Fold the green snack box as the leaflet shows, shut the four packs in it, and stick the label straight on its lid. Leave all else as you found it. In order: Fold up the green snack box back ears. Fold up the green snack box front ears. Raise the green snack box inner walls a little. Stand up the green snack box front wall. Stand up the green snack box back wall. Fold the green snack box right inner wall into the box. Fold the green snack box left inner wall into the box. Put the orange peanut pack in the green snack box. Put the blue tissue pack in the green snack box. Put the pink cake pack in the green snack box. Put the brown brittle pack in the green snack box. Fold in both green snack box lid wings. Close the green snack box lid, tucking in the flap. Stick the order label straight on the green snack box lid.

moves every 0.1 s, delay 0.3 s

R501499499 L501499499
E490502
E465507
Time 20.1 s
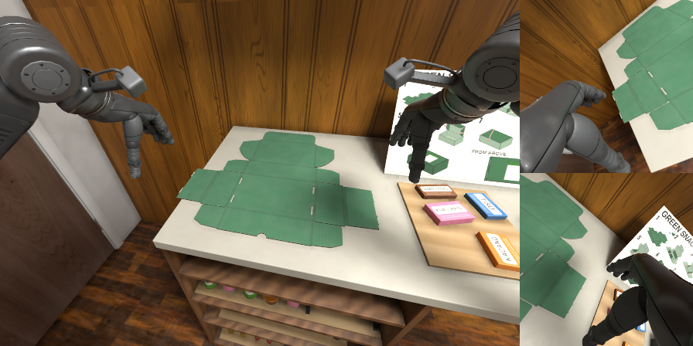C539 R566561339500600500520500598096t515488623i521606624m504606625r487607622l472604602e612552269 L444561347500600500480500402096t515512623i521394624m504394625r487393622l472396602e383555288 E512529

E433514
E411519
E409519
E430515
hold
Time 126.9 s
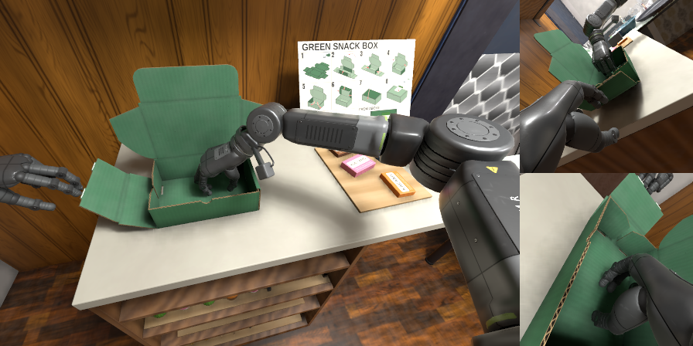C544 R479605348495599514401497485037t515520625i524572626m506571625r490540566l478539559e576550318 L401592324540591514415542470047t517466625i521404626m504404626r490460566l478460559e380585245 E486534

Rt501499500 L513498504
Rt501499500 L524496508
Rt501499500 L533496509e504502506
Rt501500500 L534495509
L534494509
Rt501500500i500496500 L534493509500500500500m501499499
L534491509
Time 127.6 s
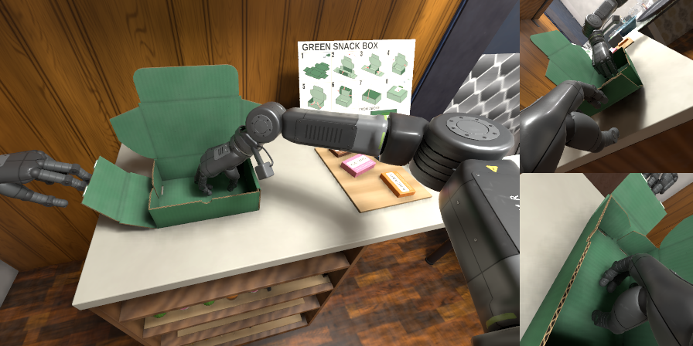C544 R479605348496599514401498485037t515521625i524573625m506571625r490540566l478539559e576549318 L408591326540591514415542470047t517466625i521404626m504404626r490460566l478460559e381586246 E486534

Rt501501500 L533490508
Ri500495500 L533492508m500498499
Rt501502500 L533495508m500499500
Ri500495499 L531499508i500498499
L527501507m500501501
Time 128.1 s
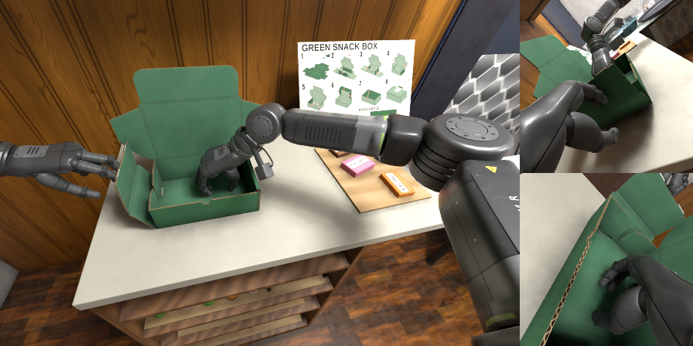C544 R479606348496599514401498485037t515521625i524573625m506571625r490540566l478539559e575549318 L423588330540591514414542470047t517466625i521404626m504404625r490460566l478460559e384587251 E486534

Rt502503499 L524503506i500497499
Ri499494499 L521505506i501496500
L521509505i501495500
Rt502504500i499494500 L520512505500500501500i501497500m499498500
L517513505498502505500i500502500m499496500
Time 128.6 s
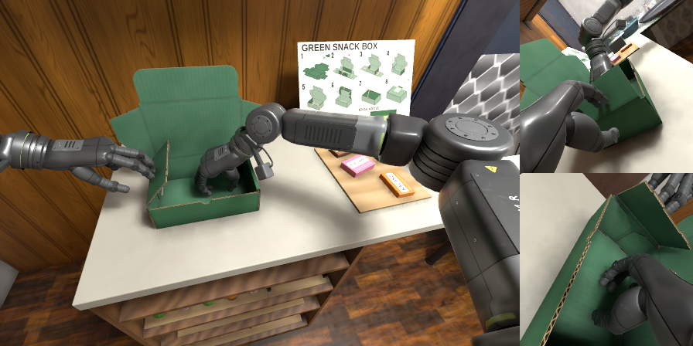C544 R479606348496599514401498485037t515521624i524573625m506571625r490540566l478539559e575549318 L436588334540591514415542470047t517466625i521406625m504404625r490460566l478460559e389589255 E486534

Rt502505500i500493500 L514513505497503509500m498495501
L509510504496504514500i499503500m499496501
Rt503505500 L507508503495505517500m500499501
Rt502505500 L505505503494505519500t500498499i499502501m501503501
Ri499493499 L505506503494504520500t500496498i500502501m501504500
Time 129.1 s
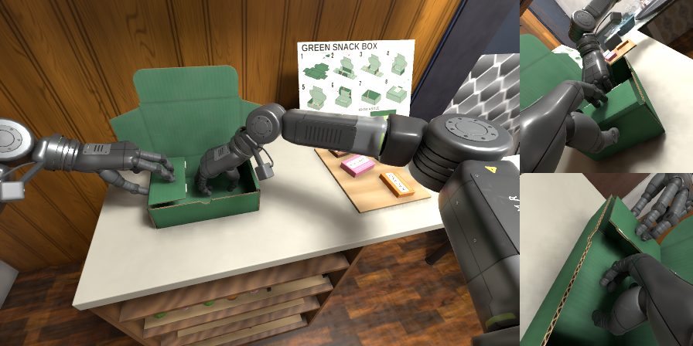C544 R479606348496599514401498485037t514521624i524573625m506571625r490540566l478539559e575549318 L444592336536593512412538471049t517466625i522403625m503402625r490460566l478460559e392590259 E486534

L504507502494502520500m501506499
Ri499492499 L503508502495501519500t499495498i501502501m502505499
Ri500492499 L503506501496500513500t499494497m502505498
Lt500493497i501500500m502502499
L501501500
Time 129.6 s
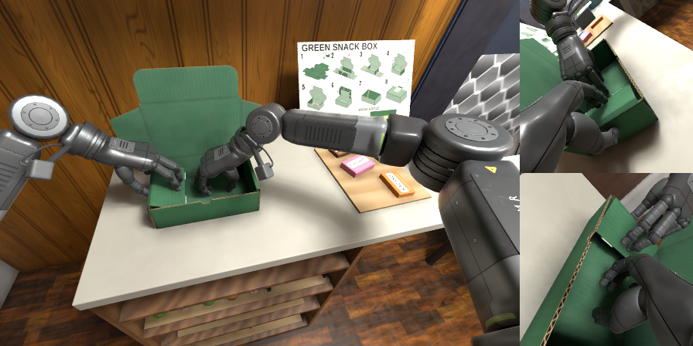C544 R479606348496599514401498485033t515524624i523572626m506571625r490540566l478539559e575549318 L445596337508600502404508475047t517466624i521405626m504404626r490460566l478460559e395582268 E486534

Rt501501500
hold
Ri499492499 Lt498500502i500510500m498511501
Lt498499502i500514501
Lt498497502i500512501m498509501
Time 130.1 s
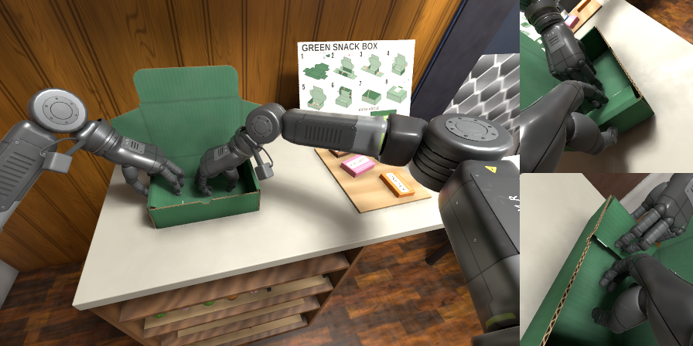C544 R479606348496599514401498485033t516523624i524572626m506571625r490540566l478539559e575549318 L445597337496600499403496475043t517464622i522405626m506407624r490460566l478460559e397579270 E486534

Rt501500500 Lt499493500i500504501m500503501
Ri500491499 Lt500490498m500502501
Lt500491497m500504500
Lt499498498i499502500m499506500
Rt500500499
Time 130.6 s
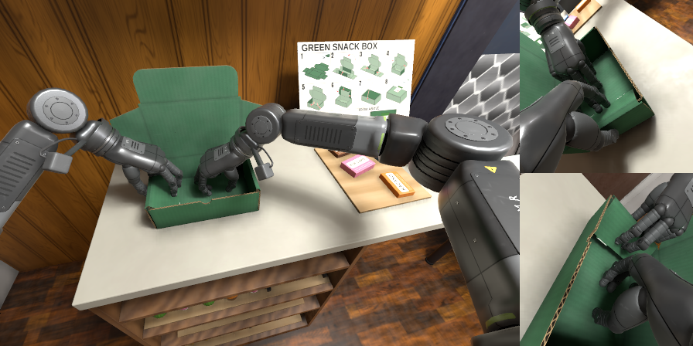C544 R479606348496599514401498485033t515523624i524572626m506571625r490540566l478539559e575549318 L445597337496600499403496475037t515466626i522414627m504415626r490460566l478460559e397579270 E486534

Ri499492498
Lt499499500
Rt500500501 Lt499497499i500501500
Lt500494498
Rt500500501
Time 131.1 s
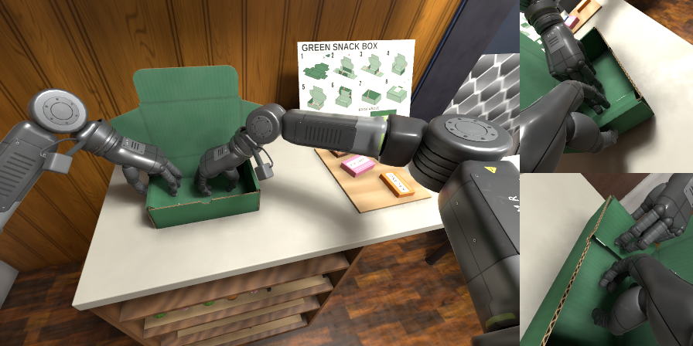C544 R479606348495599514401497485034t516523624i524571625m506571625r490540566l478539559e575550318 L445597337497600499403496475036t515467624i521415627m503417626r490460566l478460559e397579270 E486534

Ri500496500 Lt501486497i500503499m501507499
Rt500496501i500499500 Lt503477493i501515499m501511500
Ri500500501 Li502515499
Rt500496501i500502501 Li503515498
Rt500496501i501503501 Li502515497m500504500
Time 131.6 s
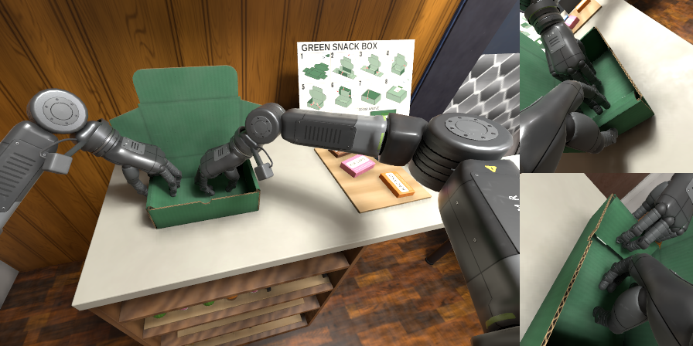C544 R479606348497599514401499485028t515525624i523565624m506571625r490540566l478539559e575549318 L445597337496600499403496475032t515465624i521417626m503419626r490460566l478460559e397580270 E486534

Rt500495501i501505501 Li501515497m500503500
Ri501507502 Li499514496m500505499
Rt499494502i501508502 Lt502483493i499510497
Ri501509502
Rt499493502i501510502
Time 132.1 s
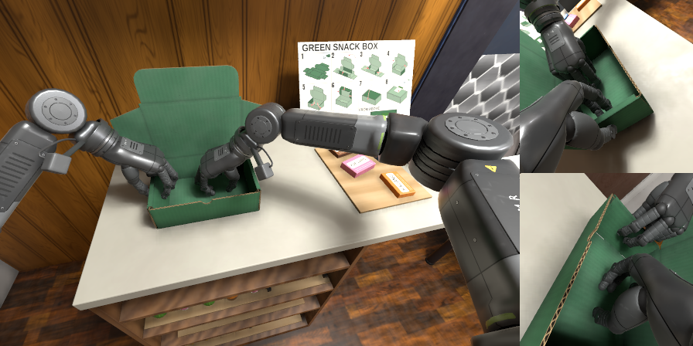C544 R479606348497599515401499485029t515525624i523565624m506571625r490540566l478539559e575549318 L445597337496600498403496474015t516461624i525433625m504428627r490460566l478460559e397579270 E486534

Ri501511502
Rt499491501i501511502 L504499500500501500500
Rt499490501i501512502
Rt499489501
Ri502513502
Rt498488501i502514502 Lt499503501i498499501m502506500
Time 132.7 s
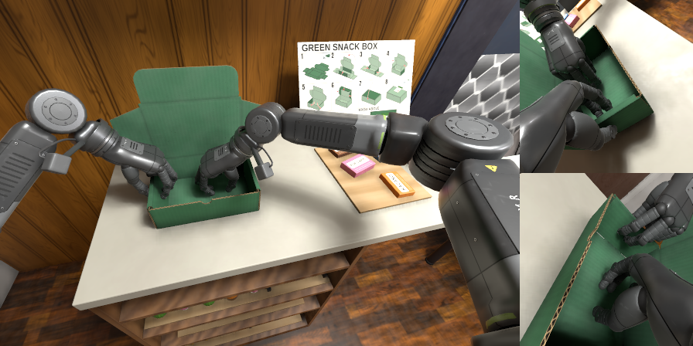C544 R479606348497599515401499485028t516526624i523567625m506571625r490540566l478539559e575549318 L444597337496600499403496474013t516461624i525434625m504432626r490460566l478460559e397579270 E486534

Ri502515502
Rt498487501i502516502 Lt499501500i499500500m502501499
Ri502516502 Lt501483494i499507498m500504497r500500498l501500499
Lt503468486i498513496m500510495r500500497l500500497
Rt500491501i502516502 Lt505461479i498517494m499515493l501500497
L501500500501500496500t505464481i498514495m500512495r500500497
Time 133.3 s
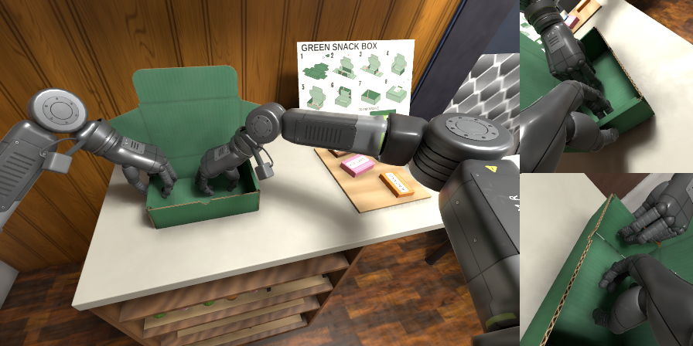C544 R479606348497599514401499485032t514523624i524568625m506571625r490540566l478539559e575549318 L445597337496600499403496475017t516466625i524433626m506434626r490460566l478460559e397579270 E486534

L499500500503500489500i498514495m500512495r500500497l501499498
Rt502498500i501516501 L498499499505500483500m500508497l500500498
Rt502501500 L496499498505500480500r500500497l500500498
Rt503503500 L497499499504500484500m499510496l500500498e493513485
Rt503504500i501511501 Lt505471484i499513495r500499497l500499498
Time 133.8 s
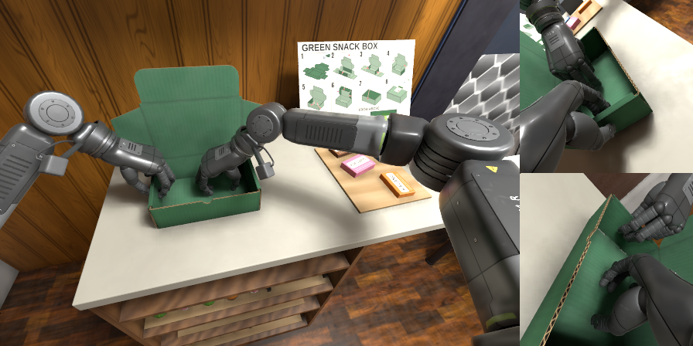C544 R479606348496599514401498485043t513514625i524572626m506571625r490540566l478539559e576549318 L444598336501600500403501475004t516458623i523439624m506439623r490460562l479460556e396581269 E486534

Rt504505500i501510502 L500499500501500496500
Rt504506499i502509501
Rt504507499i502508501 Lm499511494r500499498l500499498
Rt504507499i501507501
Rt503507499i501506501
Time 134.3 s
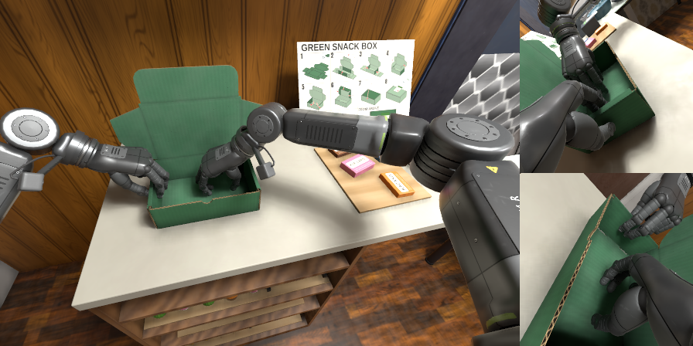C544 R480606348496599514401498485043t513516625i524575625m506571625r490540566l478539559e575549318 L443598336520598505405521476003t516456622i523438624m506438624r490459559l478459553e393586263 E486534

L501498500500500501500t505474486i498512495m500510495r500499498
Rt502506500i501505501 L502499500498500507500t505477489i498510497m500508497
L503500501496500514500t504480491i499509497m500506497r500499498
Ri501505501 L504502501495499518500t504482492i499508497
Ri501504501 L504505501495499519500t504484493i499508497m500506497
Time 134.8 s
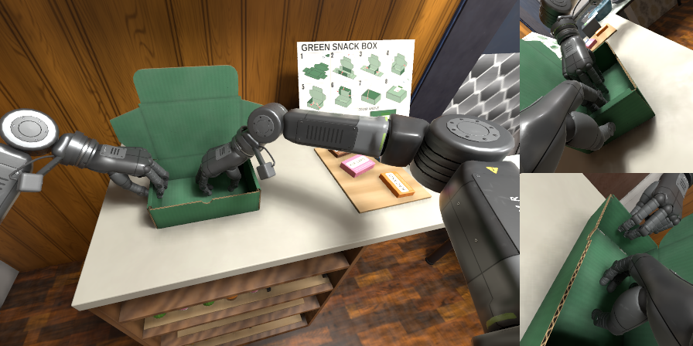C544 R479606348495599514401497485036t516522624i524574626m506571625r490540566l478539559e576550317 L443598336520598505405521476004t516457622i524438624m505438624r490458557l478458551e393586263 E486534

Rt501503500i501503501 L503508500496500516500t503485493i499507498m500504498
L502510500496500513500i499506498m500504499
Ri501502501 L500513500497500509500t503485494i499505499m500503500
Rt500502500i501501501 L500516500497500506500
L499517499498500504500
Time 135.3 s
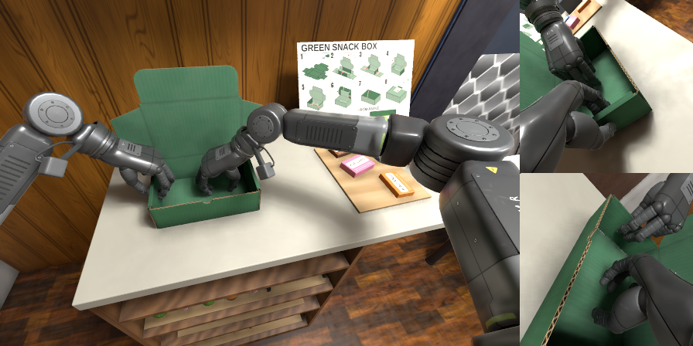C544 R479606348496599514401498485035t516523624i524574626m506571625r490540566l478539559e575550318 L444598337495600500403495475004t516457623i523438624m506438623r490457556l478458551e395579269 E486534

Ri502501501 L499518499498500504500t501486494m500505498
Ri502500501
hold
Ri502500500
Rt500501500i502499500
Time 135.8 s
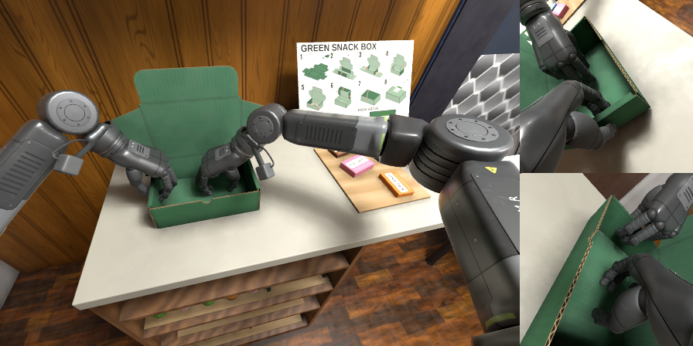C544 R479606349495599515401498485035t516523625i523574626m506571625r490540566l478539559e575550318 L444599337486599498404486475005t517458623i523438624m506438624r490457554l478458551e397578272 E486534

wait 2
Ri501498500 L499506500498499501500t500492498i500502500m500501500r500500501
Rt499501499 L500497500500500499500t500501500i500501500m500501500r500500501
Ri501498500 L500486500501499493500i500499500m500499500r500500499
Rt499501499i501498500 L498474500503498485500t500501500i500498500m500498500r500500499
Ri501498500 L497466499504497480500t500501500i500497500m500497500
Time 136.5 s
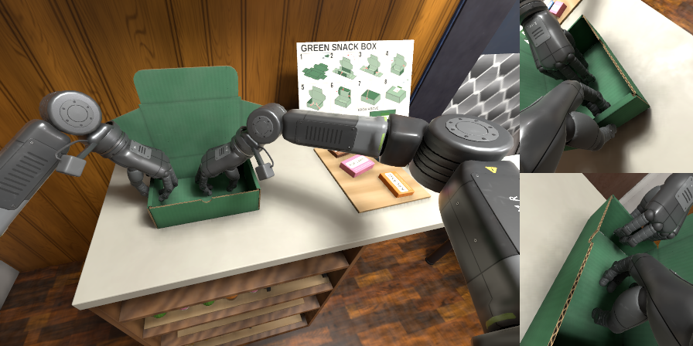C544 R479606349495599515401498486035t516523625i524573626m506571625r490540566l478539559e575550318 L444600337484599498404484476005t516459623i523439624m506439623r490457554l478458551e397577272 E486534

L497465498504496480500t500502500i500497500m500497500
R504513498500500497500 L498465496504491485500t500503499
Rt500500501 L499465494504485491500t500507500r500501502l500501501
L499465492504481496500t499508500m500499501r500502505l501503503
L500467491503480500500t499507501i500499501m500499502r500502508l500501504
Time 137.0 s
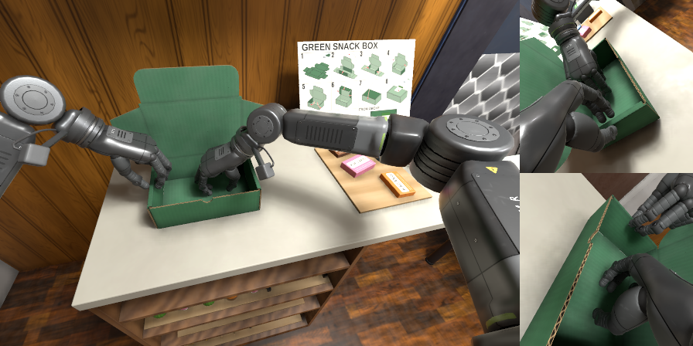C544 R479606348495599514401497485034t515523624i524572625m506571625r490540566l478539559e576550317 L444590336503600502404504473011t516462624i523436624m506437623r490457554l478458551e394578268 E486534

L500468491502479501500t499505501i500498501m500498502r500500506l501501503
L500468491502479502500r500501503l501500506e488483494
L501468492503479501500r500500502e490481496
Rt500499501i500498501 L501468493503479501500t500501500r500500502
L502468496502479500500r500500502
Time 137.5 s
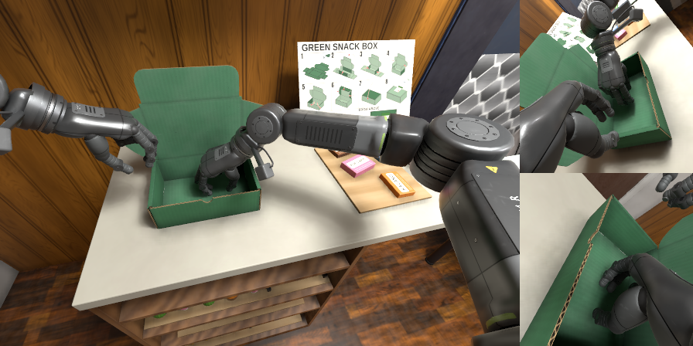C544 R479606348496599515401498486034t515523624i524572625m506571625r490540566l478539559e576549318 L444572333511599512417516447023t515472624i523434625m506434625r490459561l478460554e388575264 E486534

Rt500498501 L503469499502479500500r500500502
Rt501498500 L506469505502479499500
L508470510503479498500r500500502
L512470517503480496500r500501501
Ri501499500 L514471523503480494500
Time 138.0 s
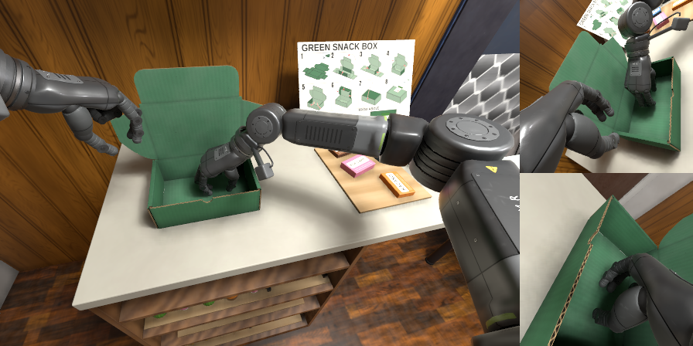C544 R479606348496599515401498486033t514523625i524571626m506571625r490540566l478539559e575549318 L444557331505598519440518422025t515473624i523433625m506433625r490459564l479460559e386566264 E486534

L517471529503480493500
L517472532504480493500
Ri501499500 L518472533504481492500
L518473533504481492500
Rt502498500 L517475534504481492500
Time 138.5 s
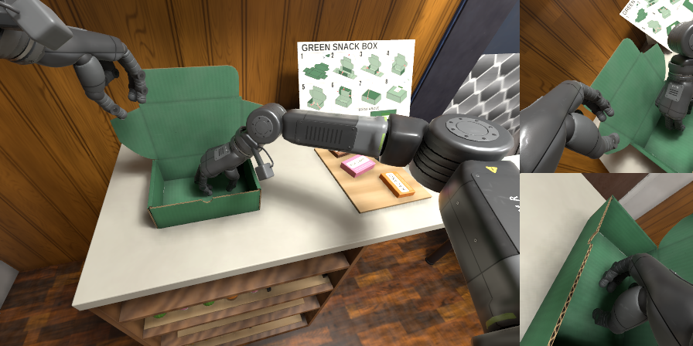C544 R479606348495599514401497485034t514523624i524571626m506571625r490540566l478539559e575549318 L449543340505597525471525408025t515474624i523433625m506433625r490460566l479460559e393556273 E486534

L515481534504483493500
L509496529503488495500
Ri500499500 L502510522502494498500
Rt502497501 L498512513
hold
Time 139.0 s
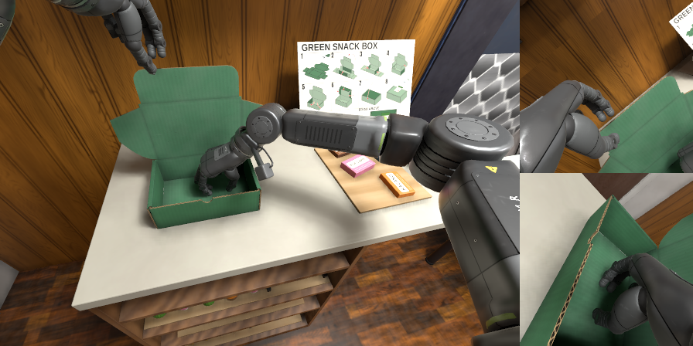C544 R479606348495599514401497486034t515523624i524571625m506571625r490540566l478539559e575549317 L457531356508594532504532405025t515474624i523433625m506433625r490460566l479460559e407546282 E486534

hold
Ri500498500
hold
Rt502496501 L500503500t500495500i501505500m501505500
L500509499
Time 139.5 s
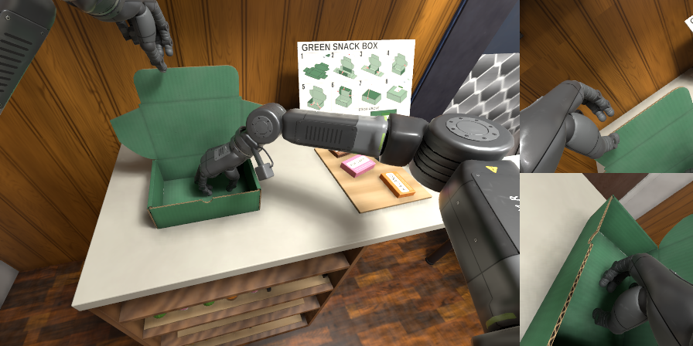C544 R479606348496599515401498485034t515523624i524572625m506571625r490540566l478539559e575549317 L457534362508594534510534406025t515474624i523433625m506433625r490460566l479460559e409547284 E486534

L500514499t500495500i500505500m500505500
L500516499t500496500i500505500m500505500
L500516499t500496500i500505500m500505500
Rt503496501 L499515499t500496500i500505500m500505500
L499512499t500496500i500506500m500505500
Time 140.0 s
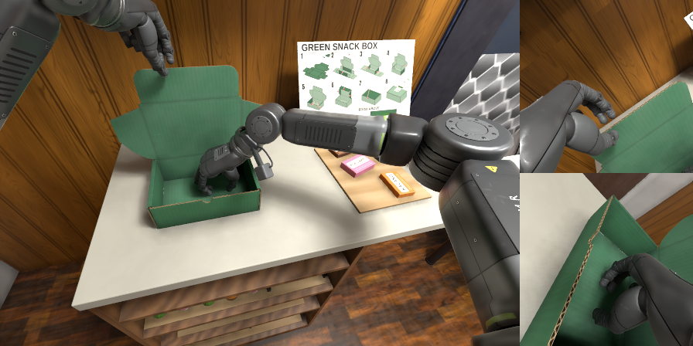C544 R479606348496599515401498485034t515523624i524572625m506571625r490540566l478539559e575549318 L457536362508593535510534406016t515469624i524438625m507438625r490460566l479460559e409550283 E486534

Rt503495501i501498501 Lt500495500i500505500m500505500
Lt500495500i500506500m500505500
L501500500t500497499i499503499m500501499
R505513499 L501501499504500501500t501490496i498507497m499504497r500499498l500500499
L501501497511500502500t502482492i497510495m499506496r500500497l500500497
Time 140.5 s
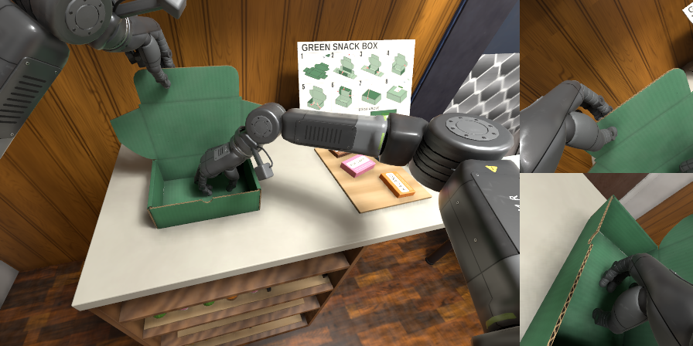C544 R479606348496599515401498485034t515523624i524571625m506571625r490540566l478539559e575549318 L457543362508593535510534406003t515463625i524445626m506446625r490460566l479460559e407554283 E486534

L502502494518500504500t502479491i497511495m499508496e485516490
Ri500499500 L502501493520500505500t502480492i497512495r500500497
L503502492520500506500r500500497l501499498
L503502492520500505500l501499498
L503503491520500505500r500500497l501499498
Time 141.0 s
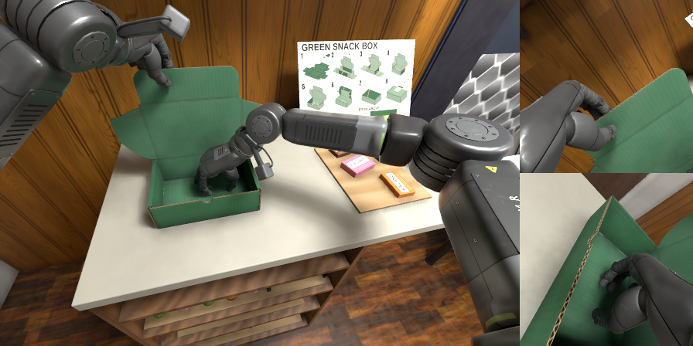C544 R479606348495599514401497485034t515522625i524571626m506571625r490540566l478539559e575549317 L457543361505587549509548413000t516461624i524446626m506449624r491460563l479460557e404558281 E486534

Rt503495500i500499500 L503504491520501505500t501481492l500500498
L503506490520501506500r499499497l500500498
L503507490521500506500e491525485
Ri501500500 L503510489521500506500l500499498e492527484
L504512489520500505500e494529484
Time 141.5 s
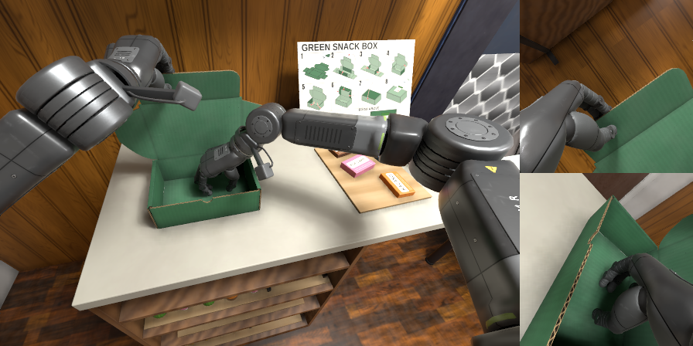C544 R479606348496599515401498485034t515522624i524571625m506571625r490540566l478539559e575549318 L458544358498568574504574432000t516461624i524445626m506449624r491460559l479459554e398567275 E486534

Rt502497501 L504516488519500505500r500499499
L504521488517500505500
L503526490515500505500
L502530495513500504500t500484494i497514495m500508496r500498499l500500499
L500532501512500503500e501528482
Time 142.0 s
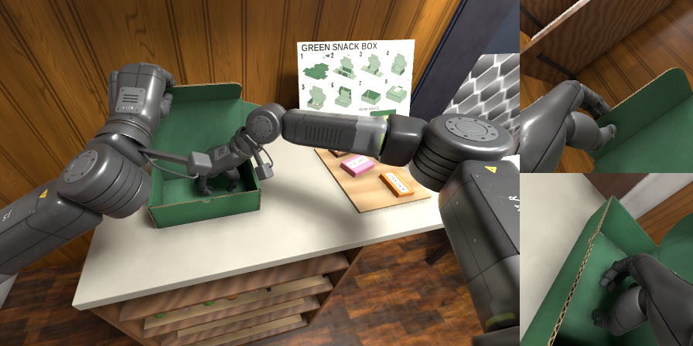C544 R479606348496599515401498485035t516522624i524572625m506571625r490540566l478539559e575549318 L459547352494540592497592460000t515460623i524445626m506448624r490459557l479459551e395580269 E486534

Ri500498501 L499533505512500503500e503525483
Rt501497501 L499527506510500503500
L499518505505500502500t501481492i498511495
hold
Ri501499500
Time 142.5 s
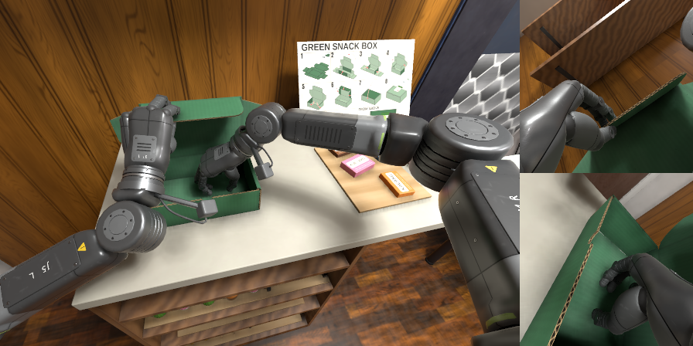C544 R479606348496599515401498486035t516522624i524572625m506571625r490540566l478539559e575549318 L460556350493519598492598480000t515461624i523447626m506448624r490457556l478459551e395593260 E486534

L500508505
R500500501500500500500
hold
Lt501482493
Rt500499500
Ri500501500
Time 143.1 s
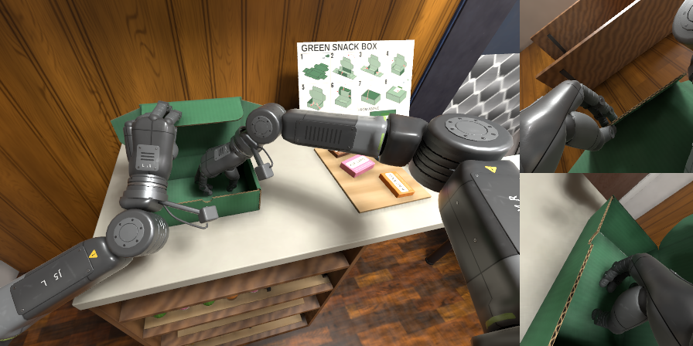C544 R479606348496599515401498485035t515522625i523571626m506571625r490540566l478539559e575549318 L460559351492512599490599488000t515461624i525446626m507445625r490457556l478459551e396596258 E486534

R500499500
Rt499500500
hold
R501499499
Rt499501500
Rt499497500i500505500m500505500 Lt500490496i498507497m499506497
Rt500491500i500510500m500511500 L501509503t500499500i500501500m500501500
Rt500486500i500515500m500515500 L501509500t500501500i500499500m500499500
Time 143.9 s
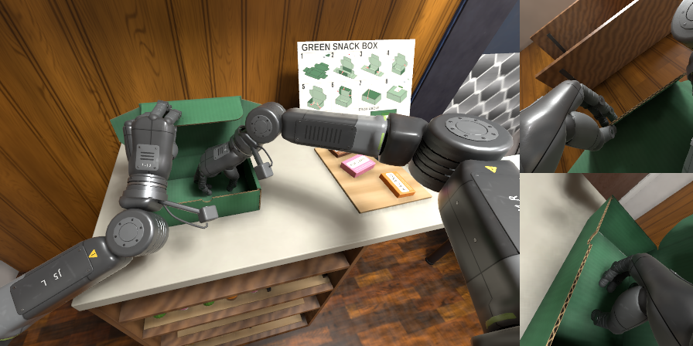C544 R479605348496599515401498485036t515521625i524571626m506571625r490540566l478539559e575549317 L460559351492512599490599487000t515461624i525445626m507445625r490457556l478459551e396596258 E486534

Rt500485500i499514500m500514500 L502507493t500502500i500499500m500499500
Rt500488500 L503504484t500502499i499500499m500499499
Rt500495500 L504502476t500502500i499499499m500499499
Ri500501500 L500499473495500498500t500508500i500491499m500493499r500501502l500501501
L492497475490501494500t500509501i500489499m500490500r500502506l501502505e486494490
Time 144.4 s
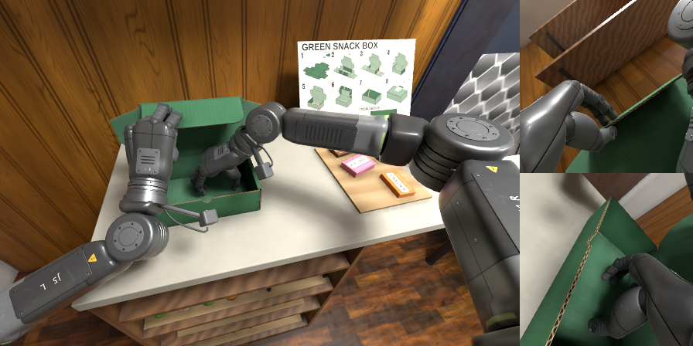C544 R479605348496599515401498485062t515509625i524586626m506586625r490540566l478539559e575549317 L460560349492513599490599486006t515463624i525442627m507442626r490457556l478459551e396597257 E486534

L485495479485503490500t500508500i499491498m500490500r500502504l500501504e482487490
L481495485483503488500i498495498m499494499r500503504l501501506e480482491
R501496499500500499500 L481495488482504488500t500502500r500502504
R503488498499500498500 L480495490483503488500i499501500m499500500l501501504
R504476498 L481496490483504488500i500503501m500502500l500500502
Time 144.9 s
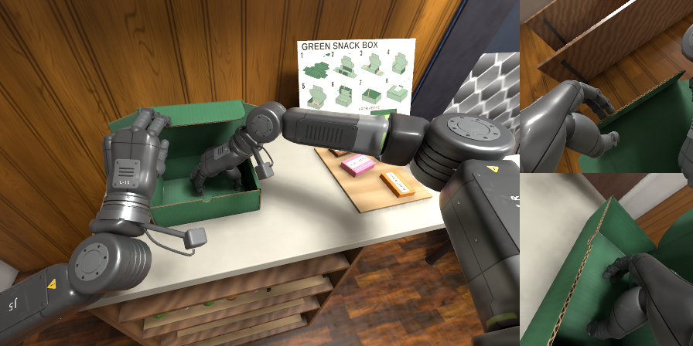C544 R479605348496599515401498485071t515504625i523589626m506589625r490540566l478539559e575549317 L457560337497528596498596472028t515472624i524429625m507430625r490459560l478460555e391596252 E486534

R503463498 L481496490482503488500i500504501m500503500r500500502
R505454499 L481496490482504488500i501505501m500505500l500500501
R510450499e506478496 L481496490482504488500m500505500r500499501
R522458500500499500500e515480493 L481496490482504488500m500505500r500499501
R539474501501499500500 L481497490482503488500m500505500
